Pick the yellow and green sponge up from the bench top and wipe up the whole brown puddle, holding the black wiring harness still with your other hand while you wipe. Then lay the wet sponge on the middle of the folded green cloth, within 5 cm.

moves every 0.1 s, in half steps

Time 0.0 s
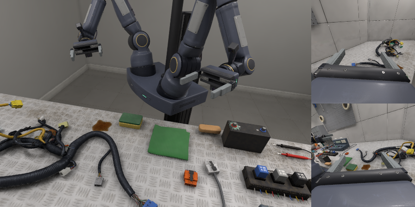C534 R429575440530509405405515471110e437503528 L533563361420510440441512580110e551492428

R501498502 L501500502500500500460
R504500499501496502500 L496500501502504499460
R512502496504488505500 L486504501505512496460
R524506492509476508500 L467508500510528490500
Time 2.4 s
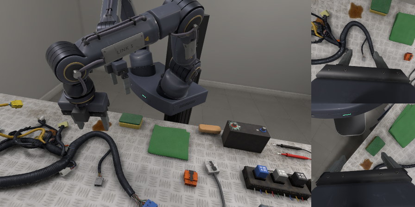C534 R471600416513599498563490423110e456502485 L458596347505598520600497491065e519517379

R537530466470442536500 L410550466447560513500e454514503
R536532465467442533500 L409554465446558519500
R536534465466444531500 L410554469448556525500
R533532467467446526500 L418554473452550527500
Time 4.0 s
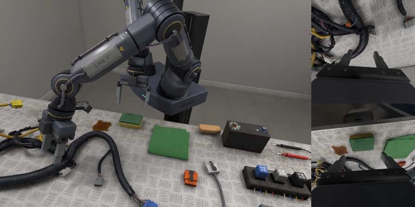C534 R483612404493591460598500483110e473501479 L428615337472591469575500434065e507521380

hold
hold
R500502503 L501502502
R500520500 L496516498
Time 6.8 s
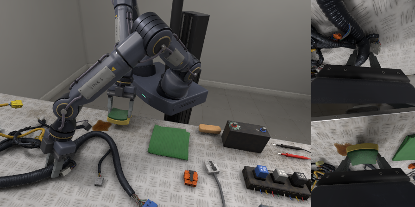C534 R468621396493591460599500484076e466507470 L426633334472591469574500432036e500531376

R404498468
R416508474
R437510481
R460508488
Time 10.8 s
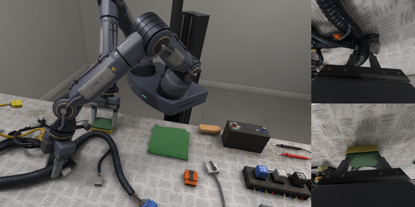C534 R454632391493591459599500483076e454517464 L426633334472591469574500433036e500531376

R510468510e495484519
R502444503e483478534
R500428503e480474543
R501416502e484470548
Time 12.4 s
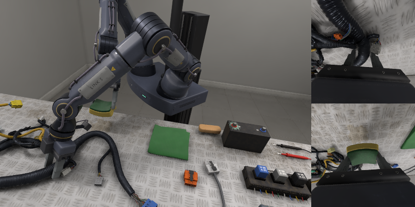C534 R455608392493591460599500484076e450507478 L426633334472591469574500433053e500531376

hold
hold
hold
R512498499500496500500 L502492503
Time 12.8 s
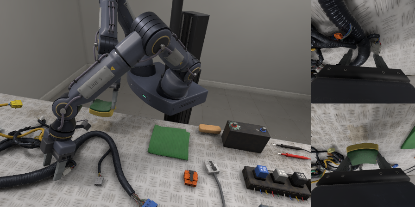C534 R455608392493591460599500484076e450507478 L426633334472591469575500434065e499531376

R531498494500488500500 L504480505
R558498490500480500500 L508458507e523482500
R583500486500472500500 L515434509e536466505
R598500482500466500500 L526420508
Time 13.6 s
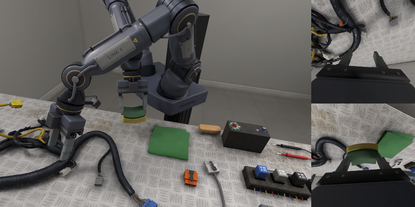C534 R489609385511591461597500526076e455512469 L438606334472590468575500434065e515516381

R602512484500464500500 L572448485498500501500
R599514487500464500500 L564466488
R597520485499464498500 L549480492
R595528485499466498500 L527490499
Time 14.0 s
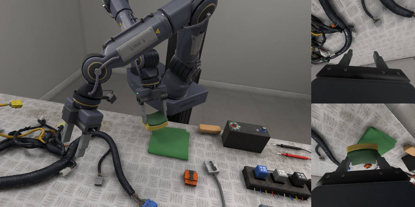C534 R510613381520591465587500550076e460518459 L450600331471590467575500434065e527510383

R588538482500470500500 L511496501
R575546482498476501500
R558554483
R536546487
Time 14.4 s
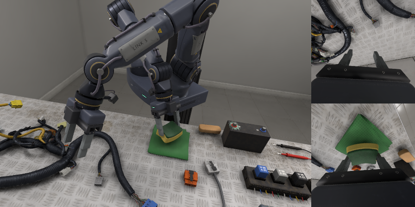C534 R524623377524591468579500561076e467528450 L451600331471590467575500434065e528510384

R518532494
R505514496
R503506500
R501502502
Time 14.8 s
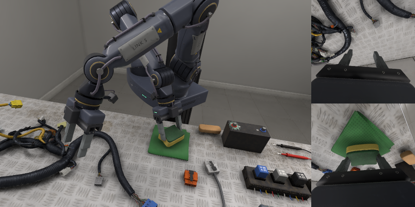C534 R526626376524591467579500561076e470531447 L450600331471590467575500434065e528510384

hold
hold
R500500503500500500534
hold
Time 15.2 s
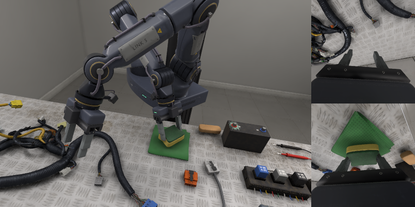C534 R526626376524591468579500561076e470531447 L450600331471590467575500434065e528510384

hold
hold
hold
R501498502
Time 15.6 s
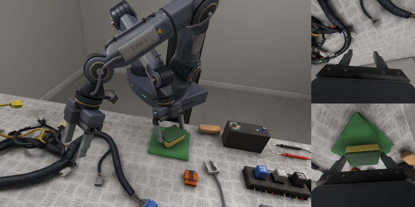C534 R526626376524591468579500561110e470531447 L450600331471590467575500434065e528510384

hold
hold
R499492506
R496482508
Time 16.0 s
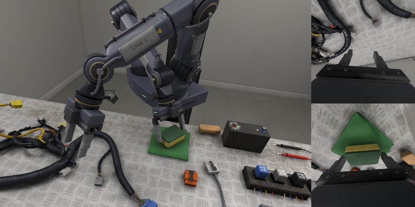C534 R525626376524591468579500561110e470531447 L450600331471590467575500434065e528510384

R489462516
R484442525
R477428533
R472424539
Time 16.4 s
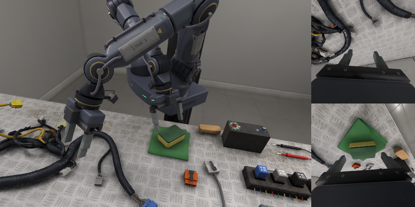C534 R522614381524591467579500561110e466524453 L450600331471590467575500434065e528510384

R471426541
R469430542
R474442535
R481460528
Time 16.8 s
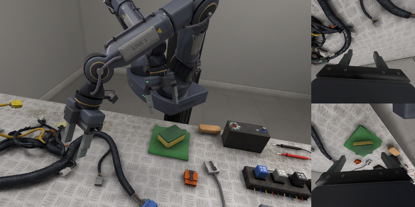C534 R516601389525591467579500561110e459514464 L450600331471590467575500434065e528510384

R491478517
hold
hold
hold
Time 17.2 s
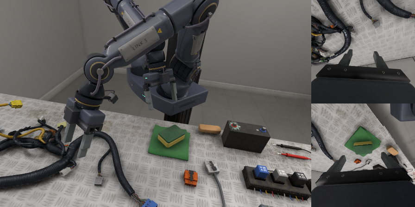C534 R515599390524591468579500561110e458513466 L450600331471590467575500434065e528510384

hold
hold
hold
R500498503
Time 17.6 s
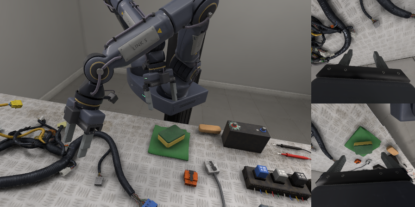C534 R515599390524591468579500561110e458513466 L450600331471590467575500434065e528510384

hold
hold
hold
hold
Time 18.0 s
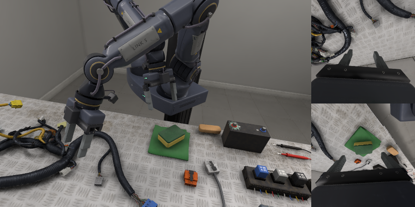C534 R515599390524591468579500561110e458513466 L450600331471590467575500434065e528510384

hold
hold
hold
hold
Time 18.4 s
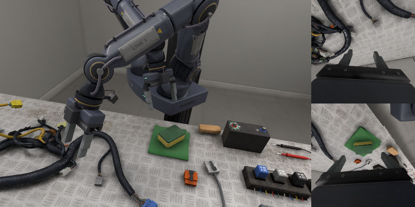C534 R515599390524591468579500561110e458513466 L450600331471590467575500434065e528510384

done
